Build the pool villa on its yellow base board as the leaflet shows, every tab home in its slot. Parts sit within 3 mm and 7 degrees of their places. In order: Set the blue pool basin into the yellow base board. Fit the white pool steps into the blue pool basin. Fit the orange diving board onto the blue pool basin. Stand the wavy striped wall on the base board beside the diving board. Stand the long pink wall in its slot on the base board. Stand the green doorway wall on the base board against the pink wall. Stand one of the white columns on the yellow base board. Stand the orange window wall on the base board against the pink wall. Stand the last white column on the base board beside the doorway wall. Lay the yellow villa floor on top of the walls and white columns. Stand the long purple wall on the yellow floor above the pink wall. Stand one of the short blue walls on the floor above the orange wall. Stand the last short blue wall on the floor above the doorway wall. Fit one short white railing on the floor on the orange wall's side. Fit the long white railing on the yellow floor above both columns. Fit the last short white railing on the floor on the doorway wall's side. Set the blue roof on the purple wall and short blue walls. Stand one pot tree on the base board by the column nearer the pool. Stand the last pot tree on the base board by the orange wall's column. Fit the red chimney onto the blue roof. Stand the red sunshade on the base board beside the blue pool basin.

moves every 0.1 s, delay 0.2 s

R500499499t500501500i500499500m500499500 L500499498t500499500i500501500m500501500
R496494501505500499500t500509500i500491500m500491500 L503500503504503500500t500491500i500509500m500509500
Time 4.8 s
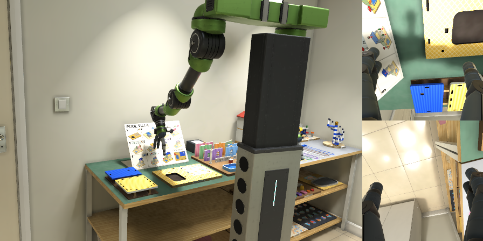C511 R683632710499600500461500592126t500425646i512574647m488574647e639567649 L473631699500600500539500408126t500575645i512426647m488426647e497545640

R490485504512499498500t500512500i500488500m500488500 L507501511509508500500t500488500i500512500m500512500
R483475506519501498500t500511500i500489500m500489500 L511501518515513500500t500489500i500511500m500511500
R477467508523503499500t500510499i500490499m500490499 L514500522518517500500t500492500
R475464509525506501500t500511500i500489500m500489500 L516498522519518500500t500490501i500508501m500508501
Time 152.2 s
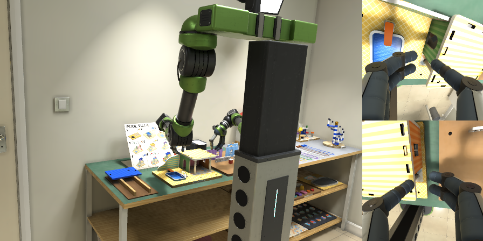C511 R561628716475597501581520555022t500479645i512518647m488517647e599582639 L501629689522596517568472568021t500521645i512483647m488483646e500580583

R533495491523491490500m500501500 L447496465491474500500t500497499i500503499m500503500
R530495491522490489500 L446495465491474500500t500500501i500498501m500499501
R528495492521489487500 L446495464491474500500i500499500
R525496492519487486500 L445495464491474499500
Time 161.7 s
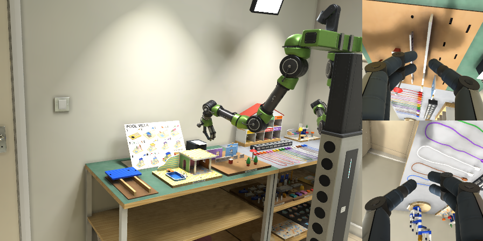C511 R780617813515595528413499549018t500482645i512517647m488517647e741590725 L555623755527596503448512585018t500518646i512483646m488483647e615580683

R501498500485481504500 L506532503
R501498500485481504500 L504519501
R500498500484481503500
R500498500485482502500
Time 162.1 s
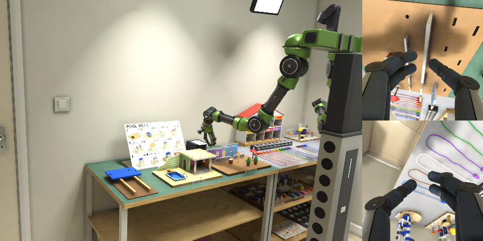C511 R780616813506598517406499534018t500482645i512517647m488517647e742589730 L557636757527596502449512585018t500518646i512483646m488483647e616580683

R500499500489487501500
R500499500
hold
hold
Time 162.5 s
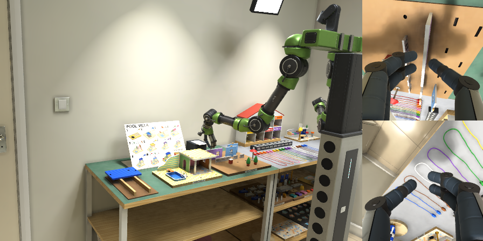C511 R780616813500600502401500515018t500482645i512517647m488517647e743588735 L558638757527596503449512585018t500518646i512483646m488483647e616581683

hold
hold
L500507499
L499515500
L499520500
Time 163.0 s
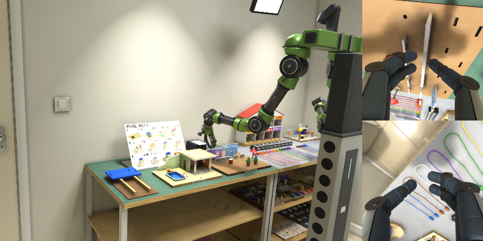C511 R780616813500600500401500513018t500482645i512517647m488517647e744588736 L558638757527596503449512585018t500518646i512483646m488483647e616581683

L499520500t500495500i500504500m500505500
L500516499t500494500
L500510499t500494500i500505500m500506500
Lt500494500i500505500m500506500
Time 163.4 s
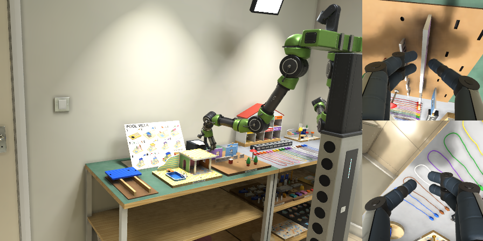C511 R780616813500600500401500513018t500482645i512517647m488517647e744588736 L557643757527596503449512585016t500517646i512484646m488484647e616580683

L500500499t500494500i500505500m500506500
L500496499t500494500i500505500m500506500
L501494499t500498499i500501500m500502499
L501492499t500489494i500507496m500509495
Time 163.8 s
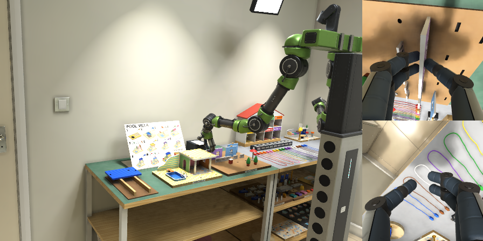C511 R780616813500600500401500513018t500482645i512517647m488517647e744588736 L557645757527596503449512585003t500510646i512489647m488490647e616580683

L501490499t500480488i500514492m500516491
L500487499t500475484i500519490m500521489
L500487499t500476486
L500490499t500477487
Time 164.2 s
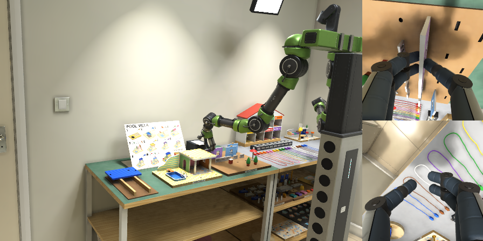C511 R780616813500600500401500513018t500482645i512517647m488517647e744588736 L557643757527596503449512585001t500508645i512490646m488491647e616580683

Lt500478487
hold
hold
hold
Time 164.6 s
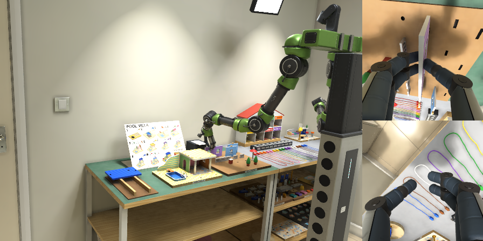C511 R780616813500600500401500513018t500482645i512517647m488517647e744588736 L557640757527596503449512585000t500507645i512490646m488491647e616580683

R487499494500495500500 L486491495
R472499488500489500500 L471484491
R455499481500483500500 L454475486
R444499476500479500500 L443470481
R438499473500477500500 L439466476500500499500
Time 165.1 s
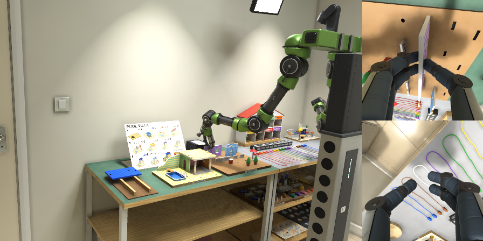C511 R777616812500600500400500509018t500482645i512517647m488517647e743589734 L554639757527596503449512585000t500507645i512490646m488491647e614580684

R436499472500476501500 L439463470
R435500473500476501500 L444462463500501499500
R436500473500476501500 L451461456
R436500473499476501500 L459462448
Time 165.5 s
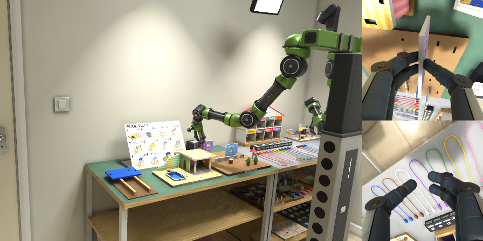C511 R759616806501600500401501487018t500482645i512517647m488517647e739590722 L537630751528596503449512585000t500507645i512490646m488491647e602573686

R436500472499475501500 L467463442500501500500
R435500472499475501500 L472467438
R435500473500475501500 L478474440
R435500473500476501500 L484490451
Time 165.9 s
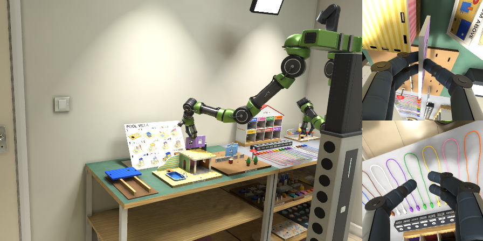C511 R739616799501600500407501462018t500482645i512517647m488517647e740590713 L522618738528596503450512586000t500507645i512490646m488491647e593568683

R436500474500476501500 L490505465
R440500476499478501500 L495511480
R447500479499480501500
R463500485499486501500
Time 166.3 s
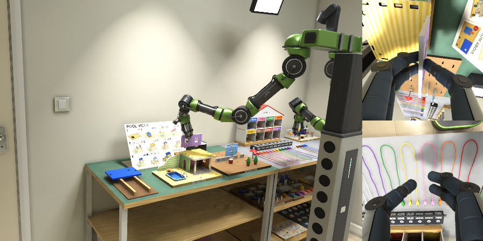C511 R719616791501600500420501440018t500482645i512517647m488517647e743590709 L515613722528596503450512586000t500507645i512490646m488491647e589567676

hold
hold
R499499498500499501500
hold
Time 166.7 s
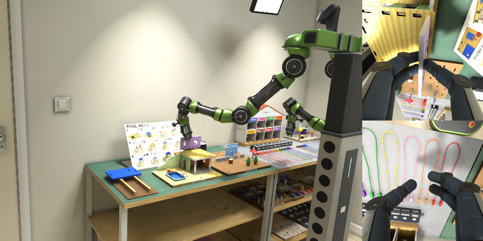C511 R705616787501600500432501427018t500482645i512517647m488517647e744590711 L514616720528596503450512586000t500507645i512490646m488491647e589567675

R501500500
hold
hold
hold
L502498501t500479488m500521489
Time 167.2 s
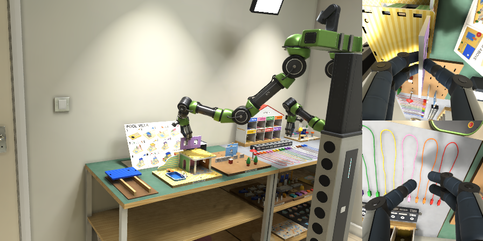C511 R704616786500600500433500426018t500482645i512517647m488517647e744590711 L514616719528596502450512586000t500507645i512490646m488491647e589567675

hold
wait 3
L502499500500501499500
L502501500
L501503500501501499500
